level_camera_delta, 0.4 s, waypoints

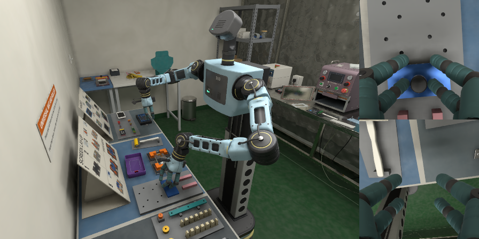R -199 563 1174, 9 100 2, -26 0 97, 42, tips 19 -29 131, 19 29 131, -19 29 131, -19 -29 131. L -67 655 677, -40 91 -14, -33 0 94, 25, tips 19 21 130, 19 -21 130, -19 -21 130, -19 20 130. Base. Camera 708, 0 45 89, 100 1 0

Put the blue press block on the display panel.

R500500500500499500501t500499500i500500500m500500500r500500500 L500501500500500500489t500494500i500505500m500503500r500498501 B500500500
